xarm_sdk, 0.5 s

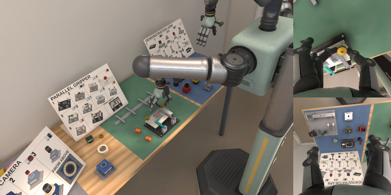R 447 -188 342, 0 0 -100, 0 100 0, 126, tips 0 -75 145, 23 74 147, 0 74 147, -23 74 147. L 460 241 78, -1 0 -100, -54 -84 0, 20, tips 0 20 144, 23 -78 145, 0 -18 146, -23 -78 145. Base. Camera -267 995 1098, 56 -49 -67, -71 -69 -9
right.set_servo_cartesian([446.8, -187.9, 342.4, -180.0, -0.1, 180.0])
right.set_gripper_position(850)
right.move_thumb(0.0, -75.3, 145.1)
right.move_index(23.0, 73.7, 146.7)
right.move_middle(0.0, 73.7, 146.7)
right.move_ring(-23.0, 73.7, 146.7)
left.set_servo_cartesian([460.4, 241.1, 78.4, -180.0, 0.4, -32.5])
left.set_gripper_position(137)
left.move_thumb(0.0, 20.0, 144.3)
left.move_index(23.0, -77.9, 144.5)
left.move_middle(0.0, -18.0, 146.2)
left.move_ring(-23.0, -78.1, 145.3)
base.move(0.0, 0.0, 0.0)

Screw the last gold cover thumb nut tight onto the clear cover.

right.set_servo_cartesian([446.8, -187.9, 342.7, -180.0, -0.1, 180.0])
right.move_middle(0.0, 73.6, 146.8)
left.set_servo_cartesian([460.2, 241.2, 77.8, -180.0, 0.3, -49.7])
left.set_gripper_position(189)
left.move_thumb(0.0, 24.7, 144.5)
left.move_index(23.0, -78.6, 144.4)
left.move_middle(0.0, -22.6, 146.4)
left.move_ring(-23.0, -77.7, 145.4)
base.move(0.1, 0.2, 0.0)
